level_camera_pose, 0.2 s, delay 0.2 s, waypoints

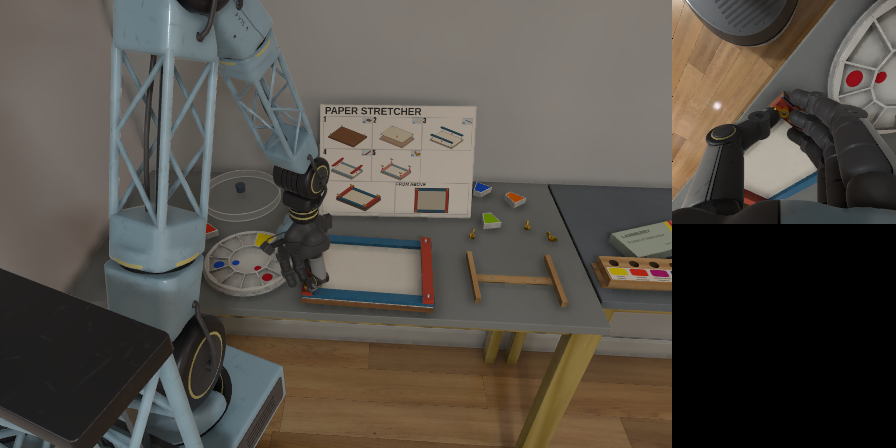R -67 797 811, 0 100 0, -57 0 82, 12, tips 0 -18 177, 30 16 178, 0 17 178, -30 16 178. Base. Camera 864, 0 62 78, 100 0 0
R483699453500600500443500582012t500500500i500500500m500500500r500500500 B500500500

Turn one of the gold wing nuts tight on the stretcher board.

R483699453500600501526499596010t500501500m500499500 B501500501
